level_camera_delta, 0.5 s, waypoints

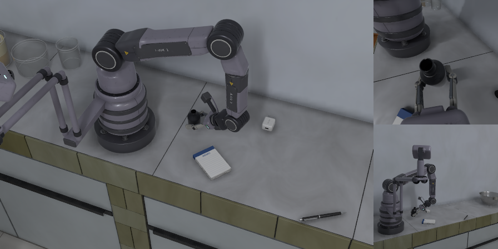R -16 1221 1192, -65 55 53, 50 -22 84, 40. Camera 1290, -2 72 69, 100 3 0

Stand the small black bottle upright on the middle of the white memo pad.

R543498393478479499494
